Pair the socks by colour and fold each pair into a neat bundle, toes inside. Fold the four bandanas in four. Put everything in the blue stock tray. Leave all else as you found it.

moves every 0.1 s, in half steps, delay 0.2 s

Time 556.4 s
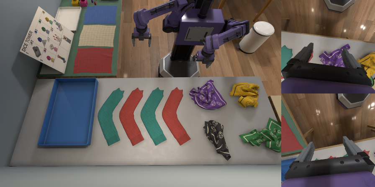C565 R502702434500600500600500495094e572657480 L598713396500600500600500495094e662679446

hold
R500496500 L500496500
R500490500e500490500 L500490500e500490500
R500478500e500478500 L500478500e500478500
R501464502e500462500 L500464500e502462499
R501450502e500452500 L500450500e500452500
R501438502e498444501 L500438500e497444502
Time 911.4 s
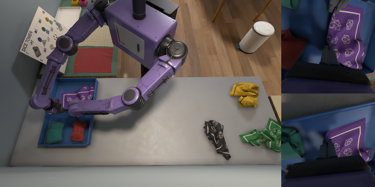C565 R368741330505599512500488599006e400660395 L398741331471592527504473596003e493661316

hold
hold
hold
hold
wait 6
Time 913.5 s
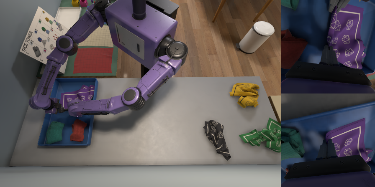C565 R368741331505599512499488599005e400660395 L398741331471592527504473596003e493661316

hold
hold
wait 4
R502500499499500498500
hold
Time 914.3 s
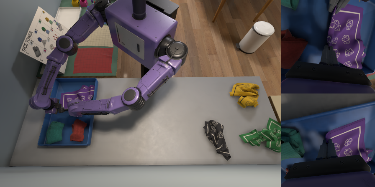C565 R368741331505599513499487599006e400660395 L398741331471592527504473596003e493661316

hold
hold
hold
hold
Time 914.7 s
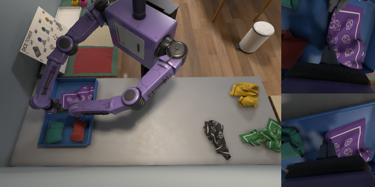C565 R368741331505599512500488599006e400660395 L398741331471592527504473596003e493661316

hold
hold
hold
hold
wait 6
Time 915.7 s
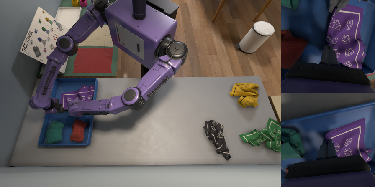C565 R368741330505599512499488599006e400660395 L398741331471592527504473596003e493661316

hold
hold
hold
hold
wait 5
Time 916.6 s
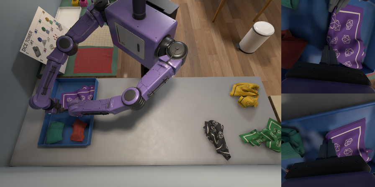C565 R368741330505599512500488599006e400660395 L398741331471592527504473596003e493661316

hold
hold
hold
hold
hold
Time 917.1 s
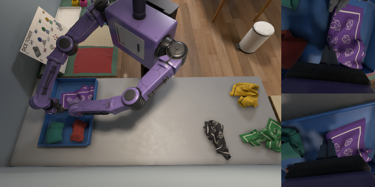C565 R368741331505599512500488599006e401660395 L398741331471592527504473596003e493661316

hold
hold
hold
hold
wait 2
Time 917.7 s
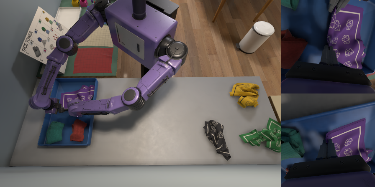C565 R368741330506599512499488599006e400660395 L398741331471592527504473596003e493661316

hold
hold
hold
hold
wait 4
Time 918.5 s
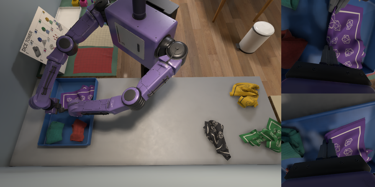C565 R368741330505599512500488599006e400660395 L398741331471592527504473596003e493661316

hold
hold
hold
hold
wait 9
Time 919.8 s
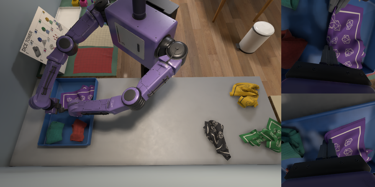C565 R368741330505599512500488599006e400660395 L398741331471592527504473596003e493661316

hold
hold
hold
hold
hold
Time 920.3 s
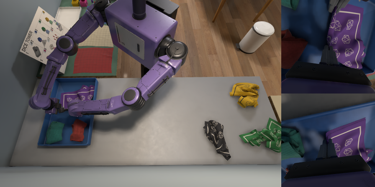C565 R368741330505599512500488599005e400660395 L398741331471592527504473596003e493661316

hold
hold
hold
hold
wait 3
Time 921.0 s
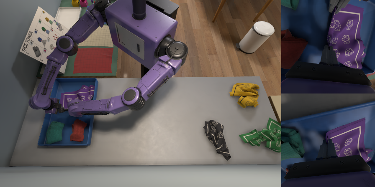C565 R368741330506599512500488599006e400660395 L398741331471592527504473596003e493661316

hold
hold
hold
hold
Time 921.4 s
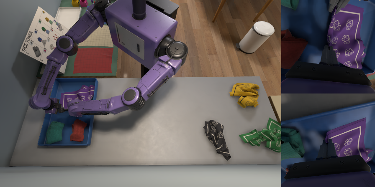C565 R368741330505599512500488599006e400660395 L398741331471592527504473596003e493661316

hold
hold
hold
hold
hold
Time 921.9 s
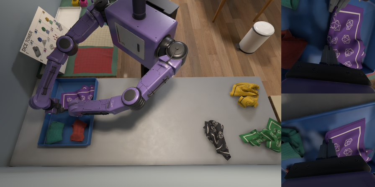C565 R368741331505599512500488599006e400660395 L398741331471592527504473596003e493661316

hold
hold
hold
hold
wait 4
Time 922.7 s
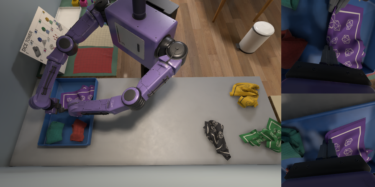C565 R368741330505599512499488599006e400660395 L398741331471592527504473596003e493661316

hold
hold
hold
hold
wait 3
